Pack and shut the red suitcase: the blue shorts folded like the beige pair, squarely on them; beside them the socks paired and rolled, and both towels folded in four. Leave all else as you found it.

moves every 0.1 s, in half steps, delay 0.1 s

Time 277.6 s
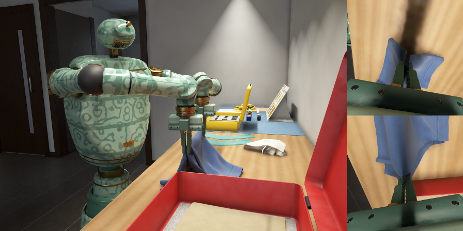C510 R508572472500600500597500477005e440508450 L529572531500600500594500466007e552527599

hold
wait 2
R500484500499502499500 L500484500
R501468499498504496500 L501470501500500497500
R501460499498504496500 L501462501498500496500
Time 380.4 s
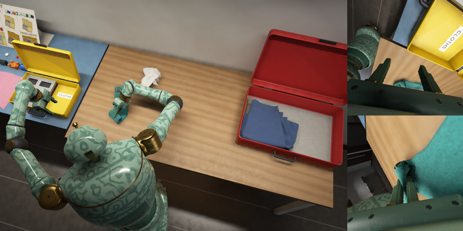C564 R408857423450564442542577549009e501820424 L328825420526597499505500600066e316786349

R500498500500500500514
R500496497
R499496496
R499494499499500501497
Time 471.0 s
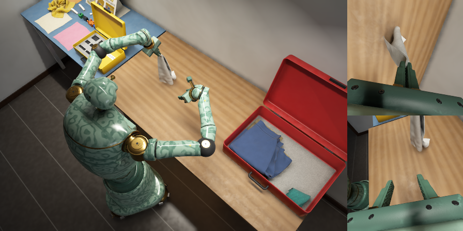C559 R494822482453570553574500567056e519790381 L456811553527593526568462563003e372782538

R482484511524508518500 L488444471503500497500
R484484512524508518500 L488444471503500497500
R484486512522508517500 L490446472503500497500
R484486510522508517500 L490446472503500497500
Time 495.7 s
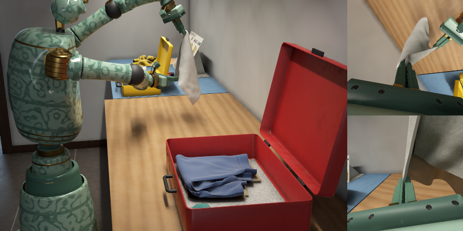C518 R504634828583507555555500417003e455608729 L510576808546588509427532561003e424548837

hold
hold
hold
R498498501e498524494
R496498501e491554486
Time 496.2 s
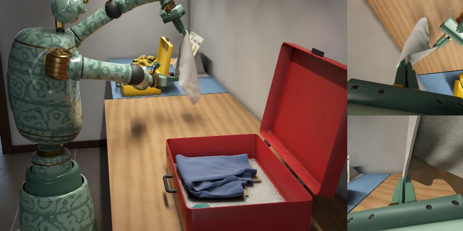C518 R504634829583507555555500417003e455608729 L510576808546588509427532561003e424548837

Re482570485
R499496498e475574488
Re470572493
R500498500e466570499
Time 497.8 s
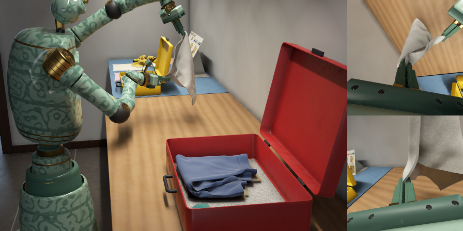C518 R491632816579515559560500420003e439645715 L509577809543590506425532558003e424549838

R465496467496496506500 L497502503496498501500
R464496470496496506500 L495502504
R469496471496494506500 L495504504497498503500
R484496465494490506500 L491506505497498503500
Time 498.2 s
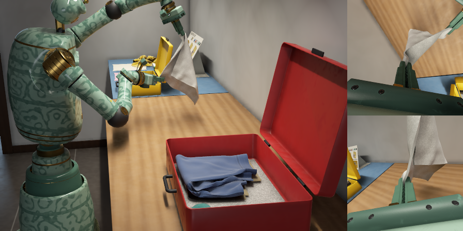C518 R484631809576520561563500422003e439647709 L508578810542591505424532557003e424549839

R499494460493488509500 L489510504497498503500
R507494459491488510500 L487510506497498503500
R507494459489486510500 L487512506495498504500
R507494459488486508500 L487512506
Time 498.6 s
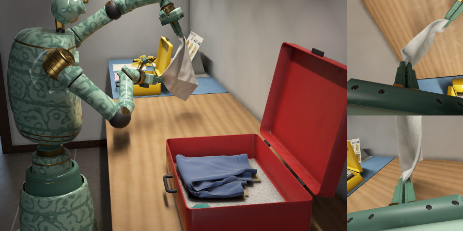C518 R484630801570528566569499427003e442645699 L506581811540592503423532555003e423550842

R508494457488486508500 L487512506497498503500
R507494458489486510500 L486510507495498504500
R507494458489486510500 L486510507495498504500
R508494457488488508500 L487512506495498504500
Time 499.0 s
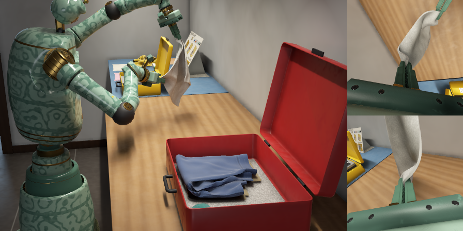C518 R486629791561538570576498435003e447637688 L504583813538593500422532553003e422551846

R508494457490488508500 L487512506497498503500
R507494458491486510500 L487512506497498503500
R507494458489486510500e506462456 L487510505497498503500
R507494458489486510500 L487512506495498504500
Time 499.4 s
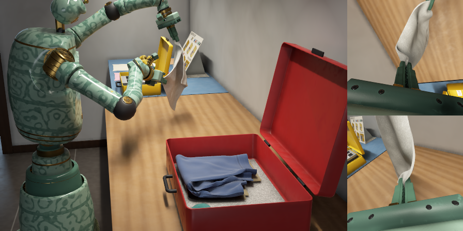C518 R488628782552547572582498442003e450628677 L501586814536593498420532551003e421552850

R507494458489488510500 L487512506495498504500
R508494457488488508500 L486512507497498503500
R507492458488486508500 L486510507497496503500
R507488470486482503500 L489512504495498504500
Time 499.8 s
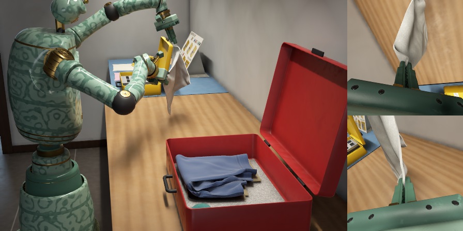C518 R490627773542556572587499450003e450620668 L498589815534594496419531549003e419553853

R505482484482478496500 L490512501495498504500
R505482490478476493500 L490512501495498504500
R505480490476476491500 L490512501497498503500
R507480489476476491500 L492512501497498503500
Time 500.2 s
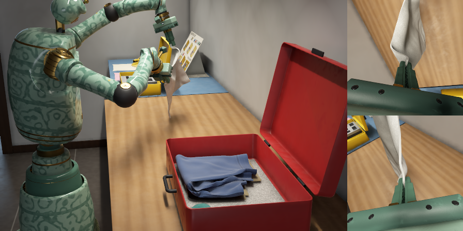C518 R491623769533564569593491465003e452612666 L497592816531595493417531547003e419554856

R507480489478476493500 L492512501496498506500
R507480489478476493500 L490514501496498506500
R507480489478476491500 L490514501495498504500
R507480489478476491500 L490512501495500504500
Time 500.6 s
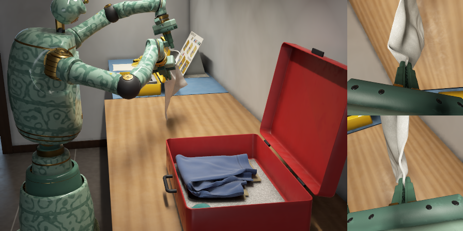C518 R493619767525574563597480484003e455605668 L495595816528595491416529545003e418555857

R507478489478476493500e515492531 L490512501495500504500
R507478489478476491500e514530554 L489512499498498505500
R507478491478476491500e513548569 L489512499498498505500
R511480488478478491500e511536570 L490512501495498504500
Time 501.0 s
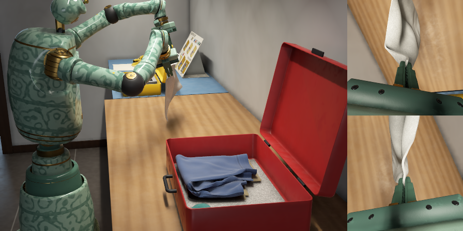C518 R495614765520582554596473506003e458604675 L493598816525596488415528544003e418557859

R511480488476478491500e511518564 L490512501495498504500
R509478489478478491500e511502556 L492512501495498504500
R509478489478478491500e509490545 L492512501496498506500
R511478488478476491500e509480539 L489512499
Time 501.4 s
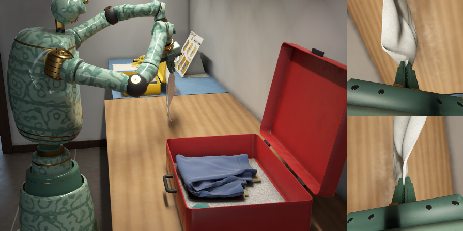C518 R497610762517588544592470526003e460609688 L491601816523596485413527542003e417558861

R511478488476476491500e509474533 L490512501497498503500
R508478487478478491500e509472526 L490512501495498504500
R509478489480480490500e507472519 L492512501495500504500
R506486492487486494500e504480511 L494506500
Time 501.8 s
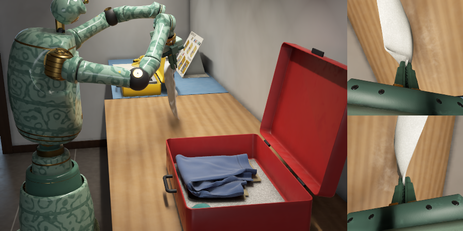C518 R499606759516594531583470547003e462604696 L489604816520596482412526540003e417560863

Re501492504 L496500499
hold
hold
hold
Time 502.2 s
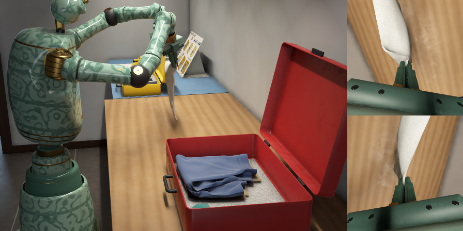C518 R499605759516594529581471551003e463602697 L489605816520596481412526541003e417560864

hold
hold
R496500499
hold
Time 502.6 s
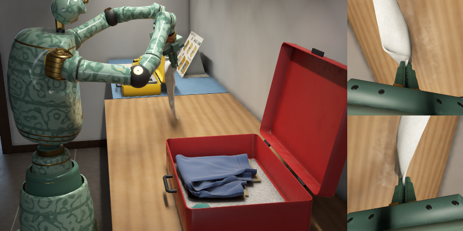C518 R499605759516594529581471551003e463602697 L489605816520596481412526541003e417560864

hold
R500498500
hold
hold
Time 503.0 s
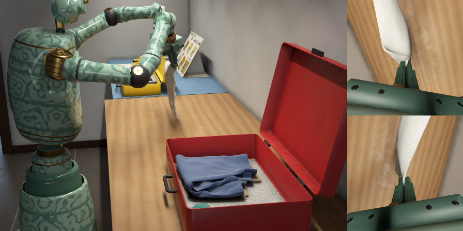C518 R499605759516594529581471551003e463602697 L489605816520596481412526541003e417560864

hold
hold
hold
hold
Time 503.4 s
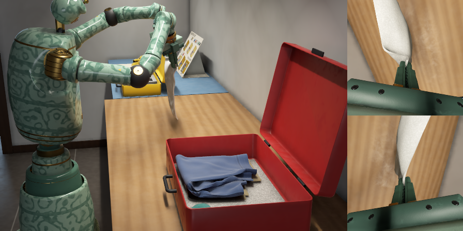C518 R499605759516594529581470551003e463602697 L489605816520596481412526541003e417560864

hold
hold
hold
hold
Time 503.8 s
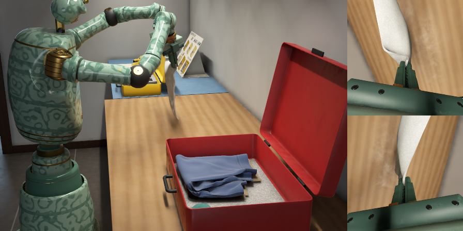C518 R499605759516594529581470551003e463602697 L489605816520596481412526541003e417560864

hold
hold
hold
hold
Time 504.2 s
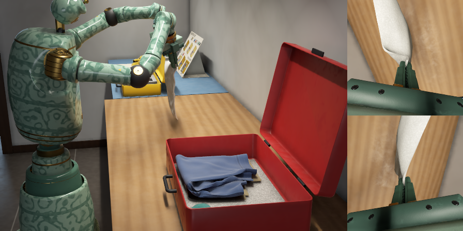C518 R499605759516594529581470551003e463602697 L489605816520596481412526541003e417560864

hold
hold
hold
hold
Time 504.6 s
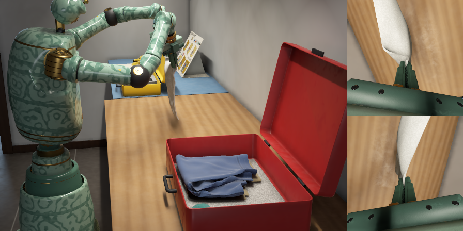C518 R499605759516594529581470551003e463602697 L489605816520596481412526541003e417560864

hold
hold
hold
hold
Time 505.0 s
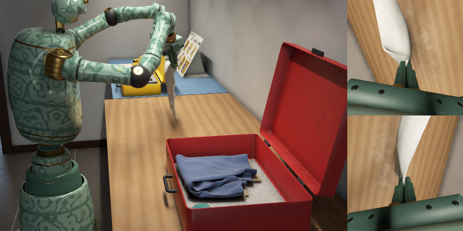C518 R499605759516594529581470551003e463602697 L489605816520596481412526541003e417560864

hold
hold
hold
hold
hold
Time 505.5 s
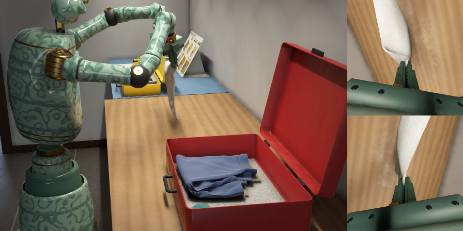C518 R499605759516594529581470551003e463602697 L489605816520596481412526541003e417560864

hold
hold
R503502501498512501500 L504502501498498501500
R510506503499524498500 L509506501496498501500
R512508504499528498500 L510510503494498500500
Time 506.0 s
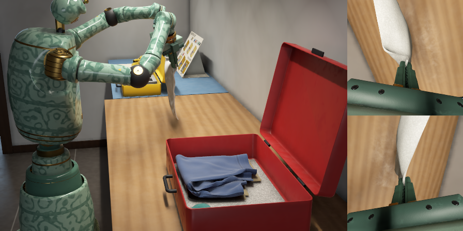C518 R499605759517595528583471548003e463601697 L489605816520596481412526540003e417561863

R512508504499528498500 L510510503493498498500
R512506504499530498500 L510506503493500498500
R512508504501530497500 L511506501494500500500
R512508504501530497500 L511508501494498500500
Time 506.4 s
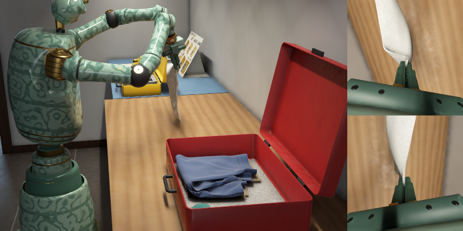C518 R502607760523595522591470530003e463601698 L492607817520595477412528538003e418563864

R512508504499530498500 L511508501494498500500
R511506502499530498500 L510508503493498498500
R512508504501528497500e501490502 L511510502493498498500
R520512504501524497500 L520512504493498498500
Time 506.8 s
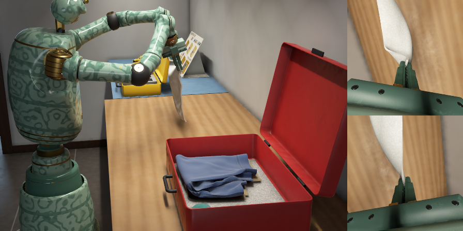C518 R505609761529594516595470509003e463600700 L494609817520594472412530536003e419566864

R529516505501522497500 L529516505491498499500
R532520506503520497500 L534520505489498499500
R532518508503520497500 L534520507487498500500
R532518506503520497500 L532518506487498500500
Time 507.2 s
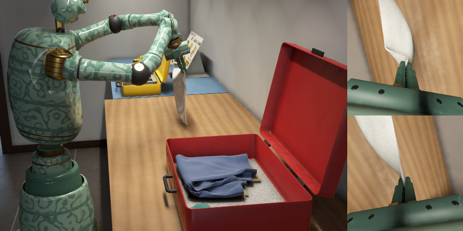C518 R511613762532594512595468493003e463601703 L500613819521592466411532533003e422570863

R532518506502520495500 L532518506489498498500
R532518506501518496500 L534518507489498498500
R527518505501516497500 L530518507487498500500
R509522501501510497500 L509522501488498502500
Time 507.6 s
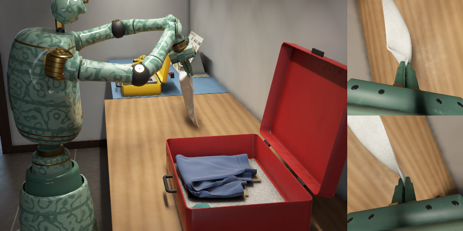C518 R518617764535593509592467479003e462603708 L507617820521588458411535529003e426576859

R489526498500502500500 L488526496489496504500
R477526495499498503500 L475526496489496506500
R473526496 L473526496487498506500
R475528494497498503500 L476528498487498506500
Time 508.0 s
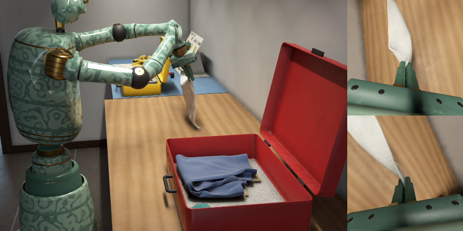C518 R518623764536593507591467476003e461606708 L507623820520585451410535524003e425581861

R477528493498496505500 L477526495487498506500
R475528496 L477526493487498506500
R475528496499498504500 L475526496489498506500
R475526494498496505500 L473526496492498507500
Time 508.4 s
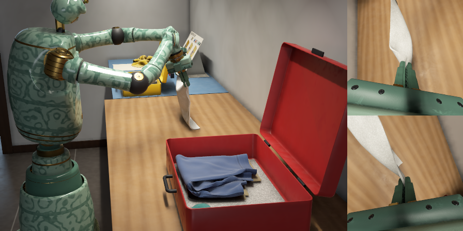C518 R513629763533594507592469478003e460611704 L502629819517581444408533520003e422586866

R473524495498496505500 L473524495494498506500
R473524495498496505500 L470524493496498506500
R471526495498496505500 L471524495498498505500
R471524495498496505500 L471524495498500505500
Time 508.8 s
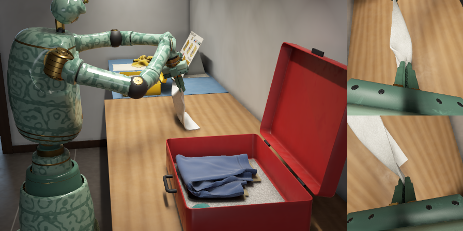C518 R507635761530595506594471481003e460615701 L496634818514579440406530517002e419589870

R470524493498496505500e494520489 L473524495496500506500
R470524493498496505500 L473524495496498508500
R473524495498494505500 L471524495496498508500
R473524495498494505500 L471524495498500505500
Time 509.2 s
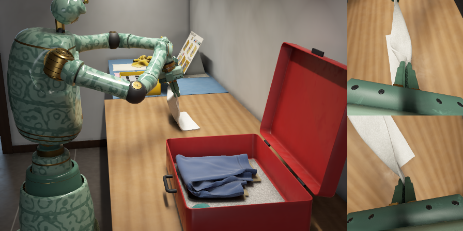C518 R501640760527596505595474485003e458619698 L491640817511578438405526516002e416592873

R470524493498496505500 L471524495498500505500
R464520493498496505500 L466518493498500507500
R457514492498494507500 L458514493498500507500
R454512490498494507500 L455512492498500505500
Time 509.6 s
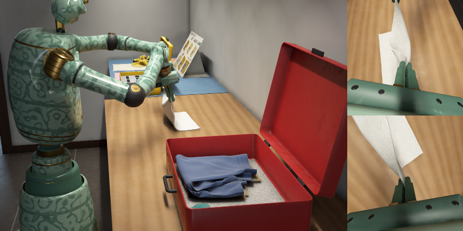C518 R495646759524597504597477489003e457621695 L484645815508577437404522515003e413594876

R454512490498494505500 L454512490498500505500
R457512492498494505500 L454512490499500504500
R457512492498492505500 L455512492499500504500
R454512490498494505500 L455512492499500504500
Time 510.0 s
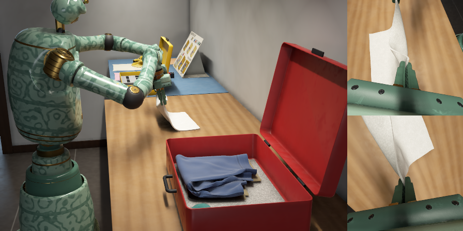C518 R485648757521598504598480493003e456622690 L475648813506577436403519515003e408595881

R454512490498494507500 L455512492498500507500
R457512492498494507500 L457512492
R455514492498494505500e498494482 L457514492499500504500
R454512490498494505500e498492482 L454512490500500506500
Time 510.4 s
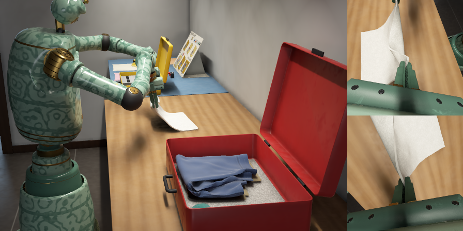C518 R476651755517599503599483498003e456622686 L465651812503577436402516514003e403596884

R459510491499494504500e497498484 L457510492
R473506495499496504500 L473506495499500503500
hold
hold
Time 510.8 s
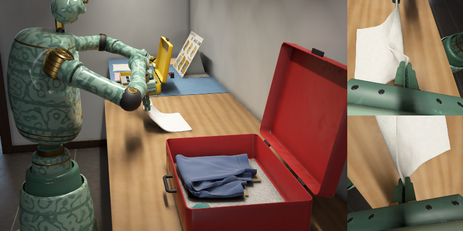C518 R468654753514599503599485502003e455621683 L457653810502576436402514514003e399597886

R500500500
hold
R503498501 L500500500
R512498504 L513500506498500501500
